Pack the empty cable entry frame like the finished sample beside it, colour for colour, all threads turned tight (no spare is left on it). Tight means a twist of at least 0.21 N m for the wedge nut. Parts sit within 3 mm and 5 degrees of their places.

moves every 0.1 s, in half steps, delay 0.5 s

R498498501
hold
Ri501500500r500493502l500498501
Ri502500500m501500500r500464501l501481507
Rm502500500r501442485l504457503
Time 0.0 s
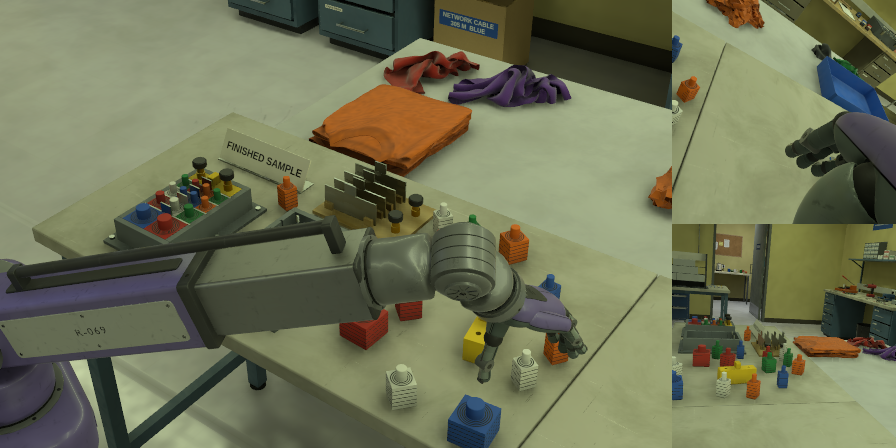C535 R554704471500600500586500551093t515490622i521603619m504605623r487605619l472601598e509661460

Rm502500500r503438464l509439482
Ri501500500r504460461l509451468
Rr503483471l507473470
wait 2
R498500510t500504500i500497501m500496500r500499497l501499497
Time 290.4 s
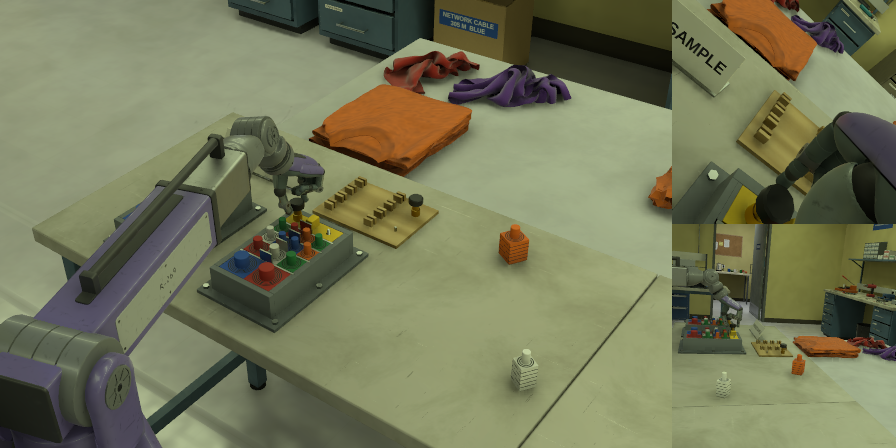C535 R475752630500600500561500579014t513524622i518572623m506535580r492530575l483531565e452703582

Rt509506499i495492498
Rt509506499i494493498
Rt511505499i494494499
Rt511505498i492494498
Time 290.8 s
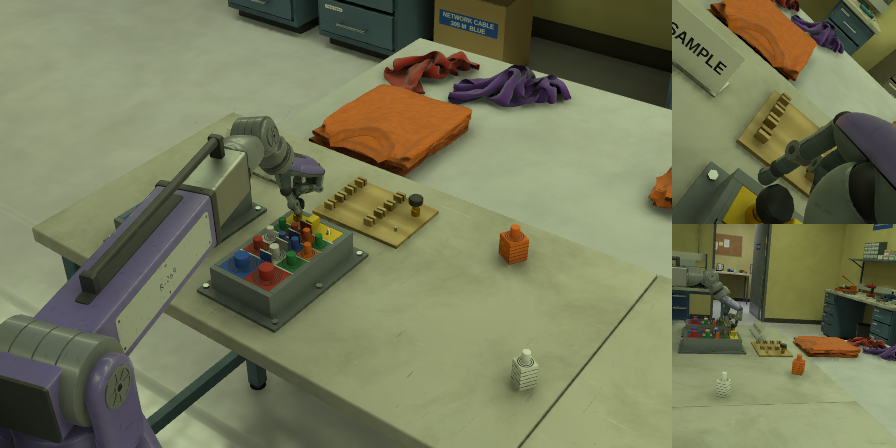C535 R475752630500600500561500579001t497533622i532563623m506535580r492530575l483531565e452703582

Rt512506498i492493498
Rt512507497i492492498
Rt512509497i493491498
Rt511510497i495490498
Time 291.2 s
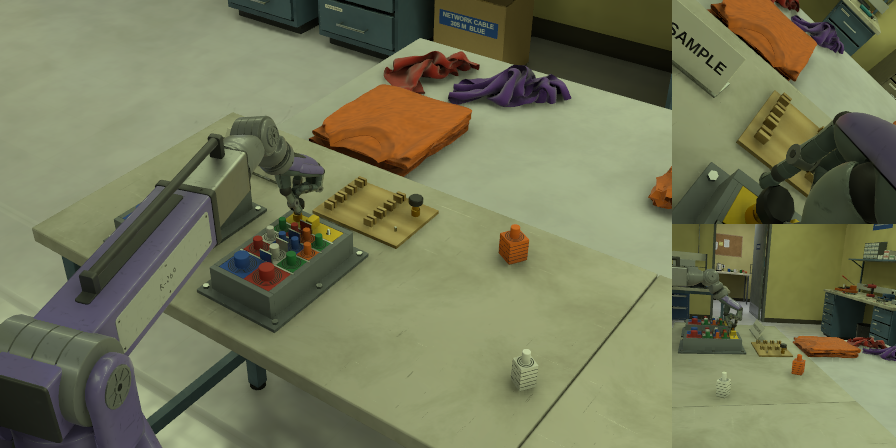C535 R475752630500600500561500579000t500534622i530561623m506535580r492530575l483531565e452703582

hold
Rt504498499i498502500
Rt502496499i499505500
Rt500496499
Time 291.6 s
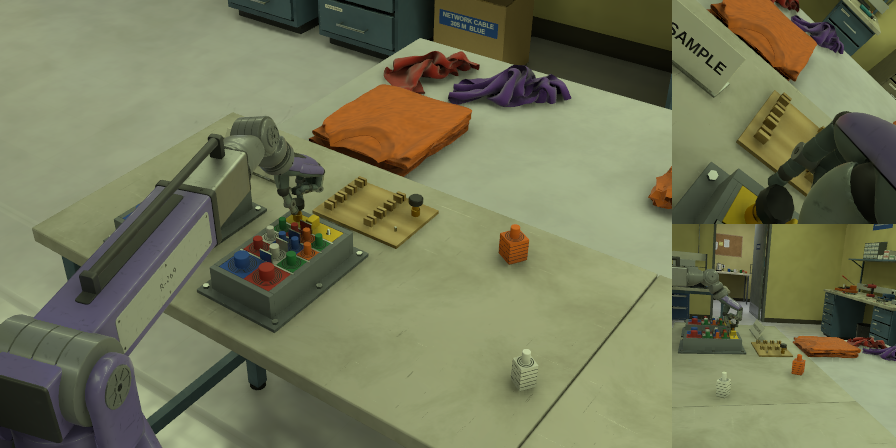C535 R475752630500600500561500579006t508529623i522567623m506535580r492530575l483531565e452703582

Rt493498500i506502501
Rt486502500i513498501
Rt482507500i516493500
Rt487509500i513491499
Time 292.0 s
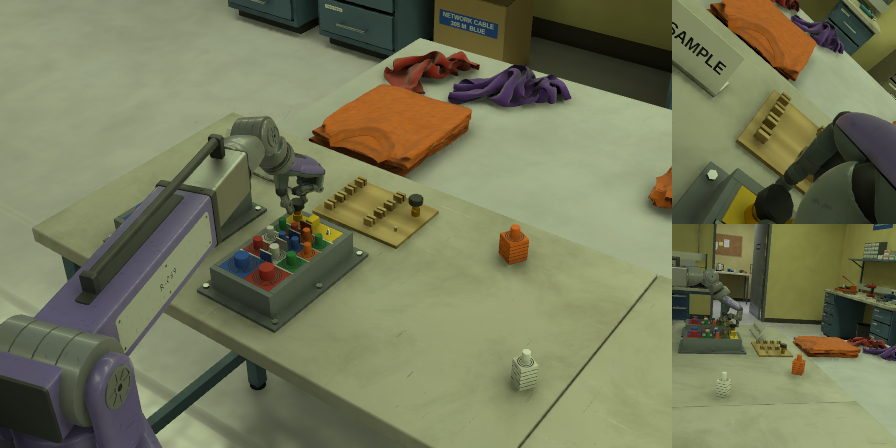C535 R475752630500600500561500579009t515527623i515568623m506535580r492530575l483531565e452703582

Rt495510500i504491499
Rt504511499i497490498
Rt508511499i493489498
Rt509507499i494492498
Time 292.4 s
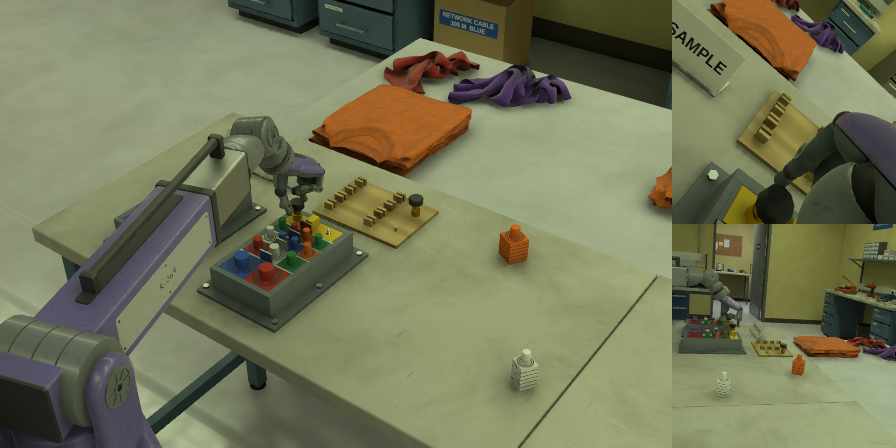C535 R475752630500600500561500579014t510524622i521572624m506535580r492530575l483531565e452703582

Rt509506499
Rt510505499i494494499
Rt511505498i493494498
Rt512506498i492494498
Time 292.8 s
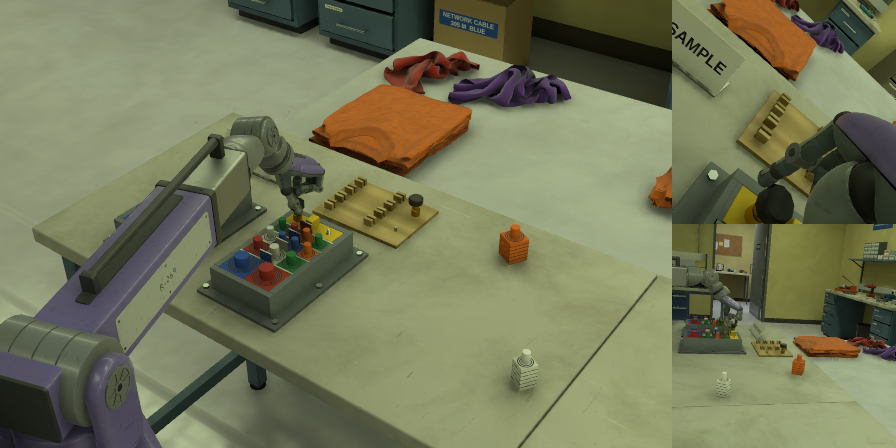C535 R475752630500600500561500579000t498534622i532561622m506535580r492530575l483531565e452703582

Rt513507497i493493498
Rt512508497i493491498
Rt511510497i494490498
Rt509511497
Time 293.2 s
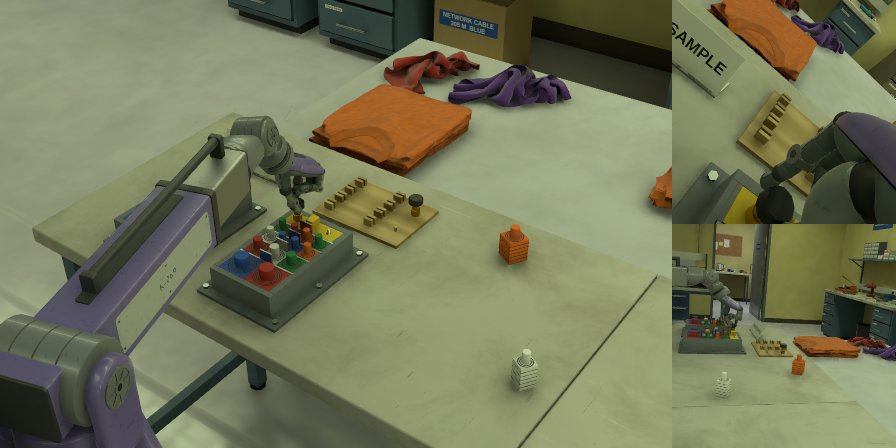C535 R475752630500600500561500579000t501534622i529562623m506535580r492530575l483531565e452703582

Rt504499500i497501500
Rt503496499i499504500
R499498498t502496499i499505500
Rt497497499i503503500
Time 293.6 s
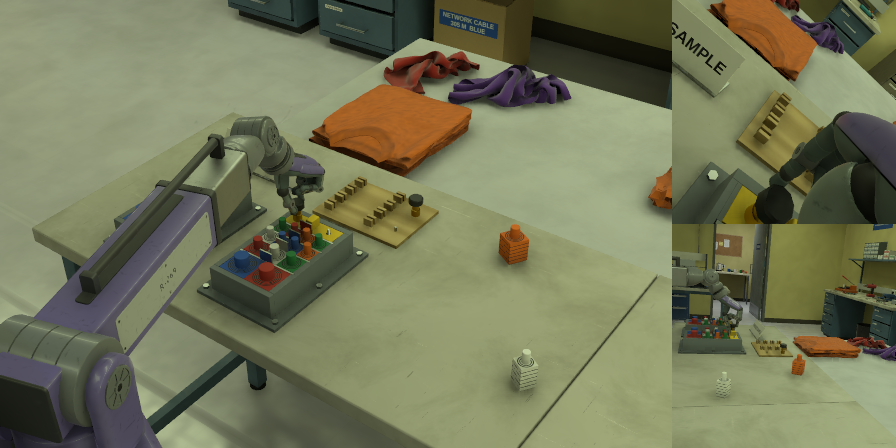C535 R475753630500600500561500579007t509529622i520567623m506535580r492530575l483531565e452703582

Rt488500500i510500501
Rt483505500i516495500
Rt484509500i516492499
Rt492510500i508491499
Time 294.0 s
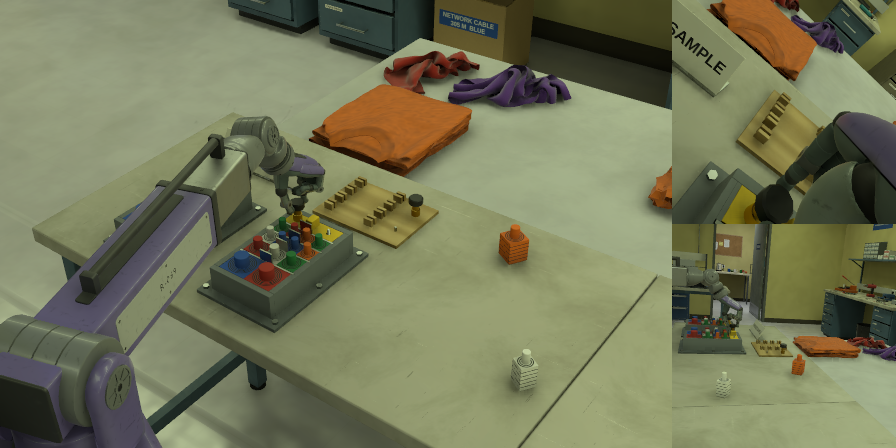C535 R475753630500600500561500579011t515526623i515569623m506535580r492530575l483531565e452703582

Rt501511500i499490499
Rt508511499i494489498
Rt510508499i494491498
Rt509506499i495493498
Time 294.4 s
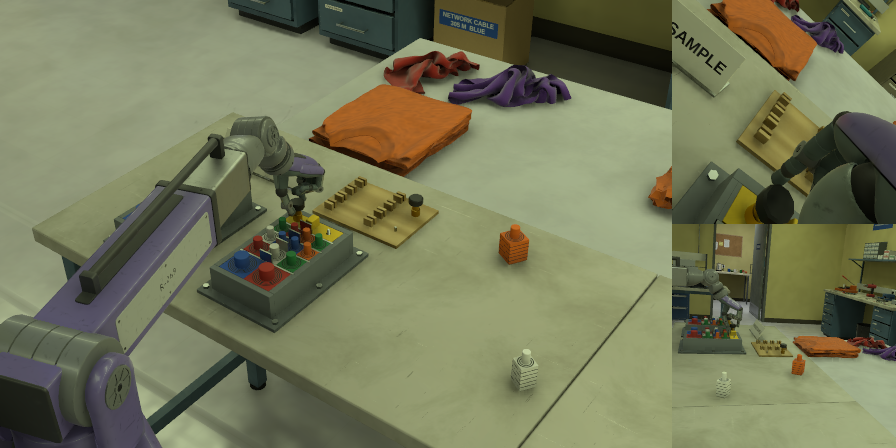C535 R475753630500600500561500579013t506525622i524571624m506535580r492530575l483531565e452703582

Rt509506499i494493499
Rt510505499i493494499
Rt511506498i492493498
Rt512506497i492493498
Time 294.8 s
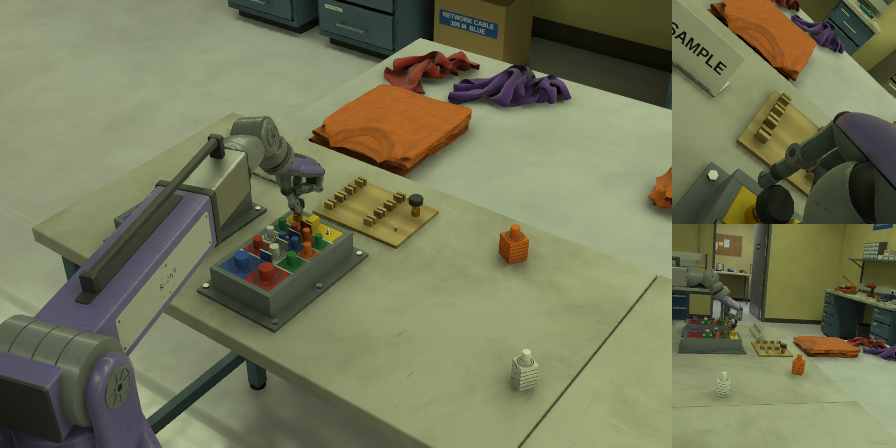C535 R475753630500600500561500579000t499535622i531561622m506535580r492530575l483531565e452703582

Rt513508497i493492498
Rt512509497i493491498
Rt511510497
Rt506500499i497500499
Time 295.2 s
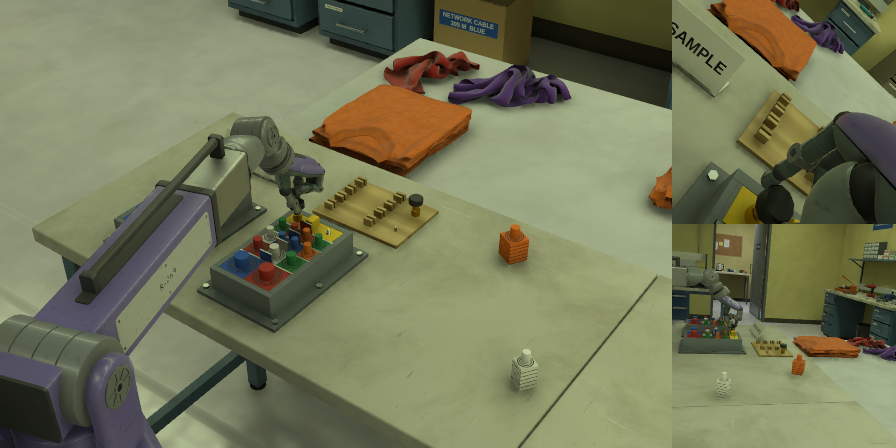C535 R475753630500600500561500579001t502533622i528563623m506535580r492530575l483531565e452703582

Rt504498499i499503500
Rt502496499i499505500
R499498498t499497500i500503501
Rt491499500i507501501
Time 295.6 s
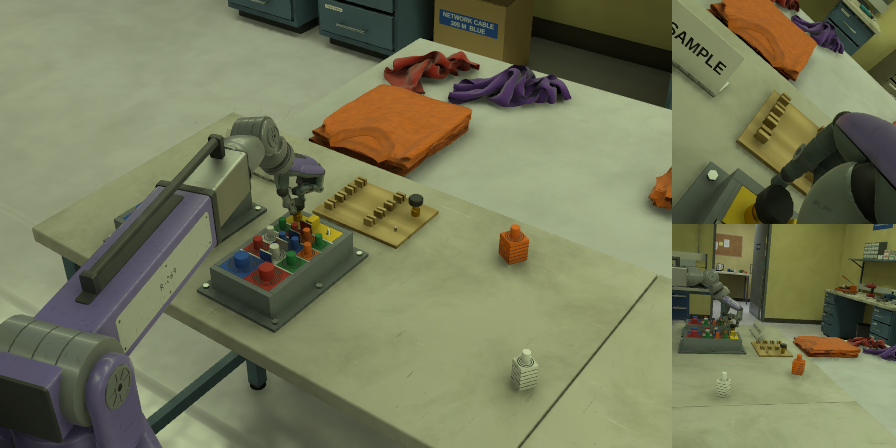C535 R475753630500600500561500579008t511528623i519567623m506535580r492530575l483531565e452703582

Rt484503500i514497500
Rt483508500i517492500
Rt489509500i511491499
Rt498510500i503491499
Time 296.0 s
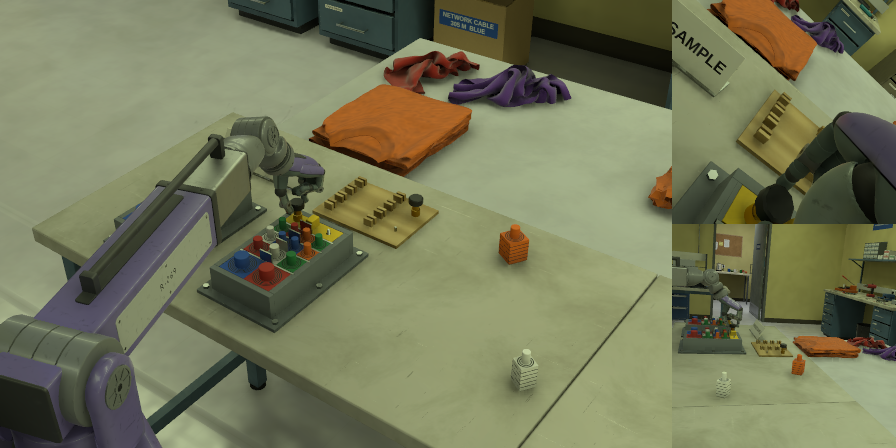C535 R475753630500600500561500579012t516526622i515570623m506535580r492530575l483531565e452703582

Rt505511499i495490498
Rt508511499i493489498
Rt509507499i494492498
Rt509506499i495493499
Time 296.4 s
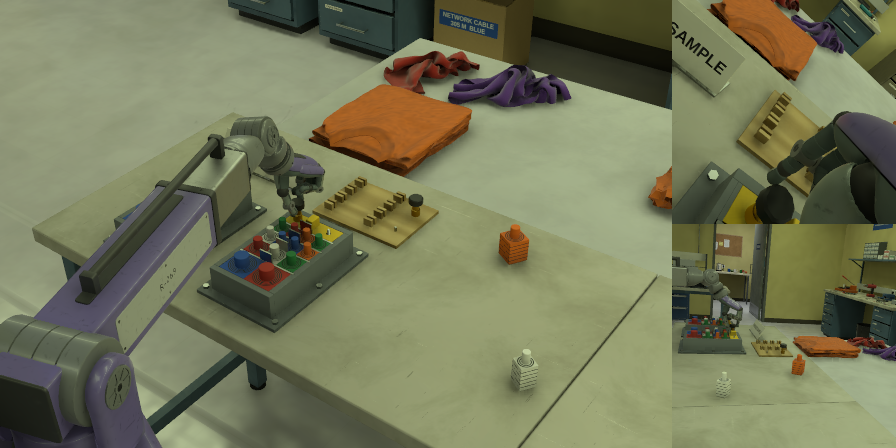C535 R475753630500600500561500579010t502527622i528569623m506535580r492530575l483531565e452703582

Rt510506498i494494498
Rt511506498i493494498
Rt512506497i492494498
Rt513507497i492493498
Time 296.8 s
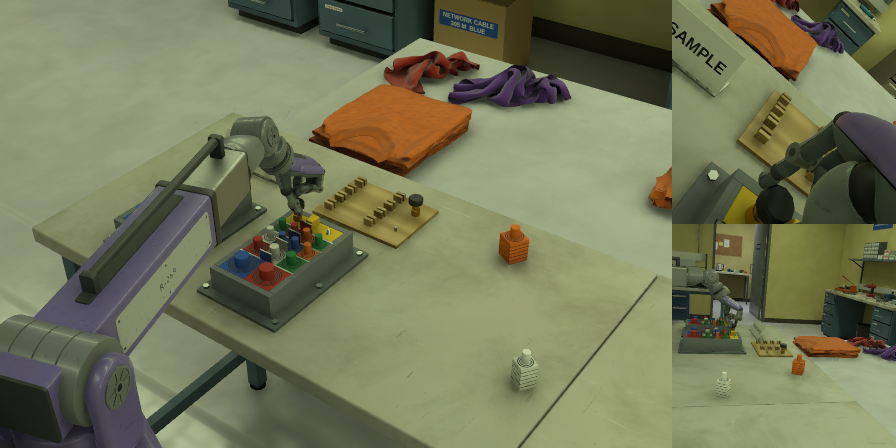C535 R475753630500600500561500579000t499535622i530561622m506535580r492530575l483531565e452703582

Rt513508497i493491498
Rt511510497i495490498
Rt509511497
Rt504499500i498501500
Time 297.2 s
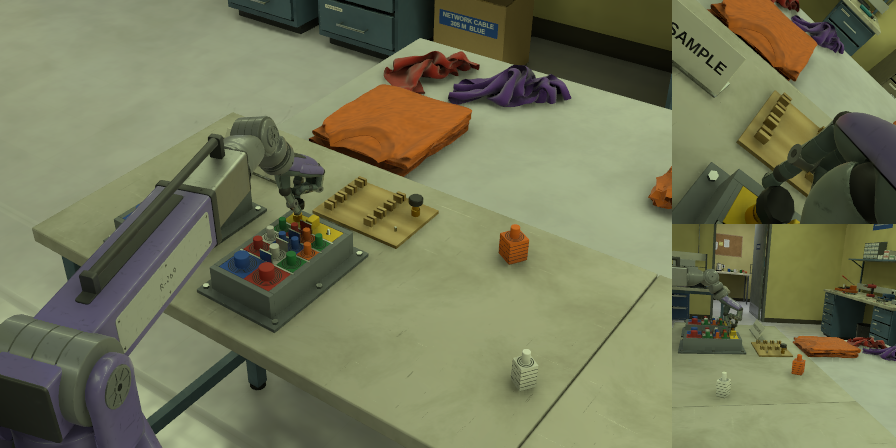C535 R475753630500600500561500579002t502532622i527564623m506535580r492530575l483531565e452703582

Rt502496499i498504500
Rt501496499i499505500
Rt495498499i504503500
Rt487501500i512499501
